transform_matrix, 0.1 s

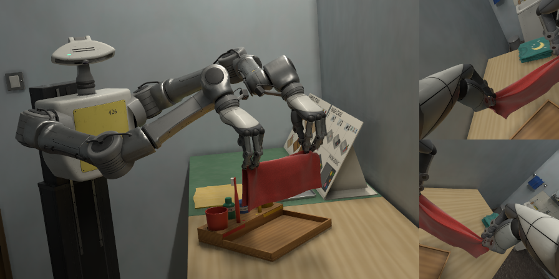R 811 -41 1068, 1 0 -100, 97 -23 1, 0, tips 16 37 134, 26 50 134, 9 54 137, -11 51 132. L 851 149 1068, 1 0 -100, -97 23 -1, 0, tips 17 -41 135, 24 -53 135, 4 -53 136, -11 -51 132. Base. Camera 1681 -1078 1416, -68 70 -20, 73 68 -10
right matrix: 0.231 0.973 0.011 0.811 0.973 -0.231 0.000 -0.041 0.002 0.011 -1.000 1.068; gripper: 0.000; thumb: 0.016 0.037 0.134; index: 0.026 0.050 0.134; middle: 0.009 0.054 0.137; ring: -0.011 0.051 0.132
left matrix: -0.233 -0.972 0.014 0.851 -0.973 0.233 -0.005 0.149 0.001 -0.015 -1.000 1.068; gripper: 0.000; thumb: 0.017 -0.041 0.135; index: 0.024 -0.053 0.135; middle: 0.004 -0.053 0.136; ring: -0.011 -0.051 0.132
base: 0.000 0.000 0.000

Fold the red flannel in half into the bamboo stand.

right matrix: 0.233 0.973 0.010 0.812 0.973 -0.233 -0.001 -0.042 0.002 0.010 -1.000 1.068; thumb: 0.020 0.069 0.120; index: 0.020 0.035 0.127; middle: 0.005 0.042 0.130; ring: -0.011 0.052 0.132
left matrix: -0.234 -0.972 0.014 0.851 -0.972 0.234 -0.005 0.149 0.002 -0.015 -1.000 1.068; thumb: 0.021 -0.074 0.119; index: 0.020 -0.034 0.126; middle: 0.006 -0.044 0.130
